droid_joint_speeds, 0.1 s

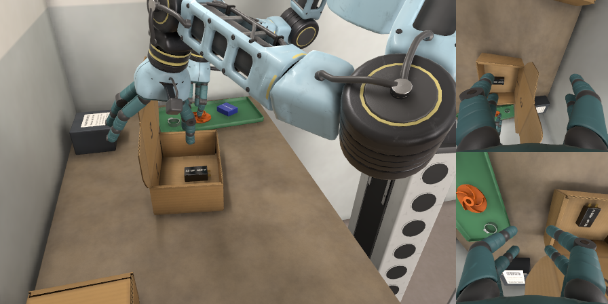R joints 3 21 -23 112 16 -95 -67, 421 -185 127, 19 1 -98, -10 100 -1, 43, tips 19 -30 131, 19 29 131, -19 29 131, -19 -29 131. L joints 39 45 -48 116 51 -86 -114, 482 151 250, 30 -17 -94, 93 26 25, 112, tips 19 66 131, 19 -66 131, -19 -66 131, -19 66 131. Torso joints 818. Base. Camera 393 693 554, -7 -83 -55, -100 8 -1

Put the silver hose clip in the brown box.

[0.40, 0.14, 0.24, -0.74, 0.38, 0.14, -0.60, 0.61, 0.000, 0.000, 0.000, 0.000, 0.000, 0.000, 0.000, 0.000, 0.000, 0.000, 0.000, 0.000, 0.00, -0.01, 0.00, -0.02, 0.00, 0.01, -0.01, 0.00, 0.000, 0.000, 0.000, 0.000, 0.000, 0.000, 0.000, 0.000, 0.000, 0.000, 0.000, 0.000, 0.003, 0.000, 0.000, 0.00]
